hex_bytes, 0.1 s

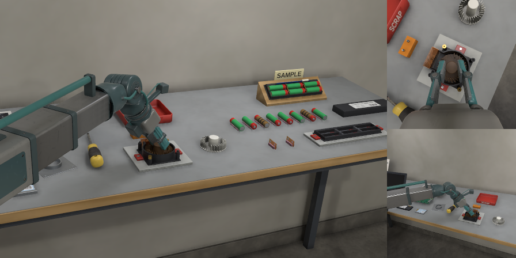R -46 649 1317, 37 80 47, 79 0 -62, 26. Camera 1501, 3 42 91, 100 -7 0

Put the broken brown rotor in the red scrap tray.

8288007CE800800800FFF
